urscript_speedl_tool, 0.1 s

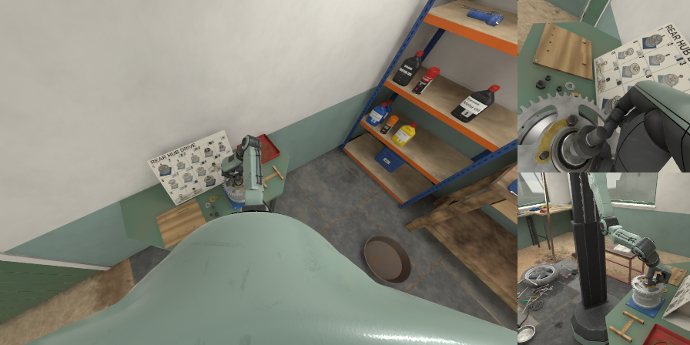R -134 851 507, 9 100 1, -100 9 -3, 0, tips 22 42 129, 25 69 131, 8 51 78, -14 50 70. Base. Head -3 58. Camera 992, 0 85 53, 100 0 0

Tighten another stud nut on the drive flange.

speedl(in_tool([0.000, 0.000, 0.000, 0.00, 0.00, 0.00]), a=5)
rq_move(255)
set_thumb([0.000, -0.016, 0.007])
set_index([0.004, 0.014, 0.003])
set_middle([0.000, 0.000, 0.000])
set_ring([0.000, 0.000, 0.000])
set_base([0.000, 0.000, 0.00])
set_head([0.00, 0.00])
